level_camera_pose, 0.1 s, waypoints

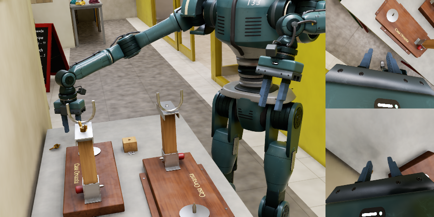R -392 596 1456, 0 100 0, 97 0 -25, 44. L 263 370 1000, -27 94 -22, -63 0 77, 40. Base. Camera 1477, -2 34 94, 100 6 0
R402649614500600500597500475044 L566593500473594478437500577040 B500500500

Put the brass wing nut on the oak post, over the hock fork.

R400648613501600500576500435044
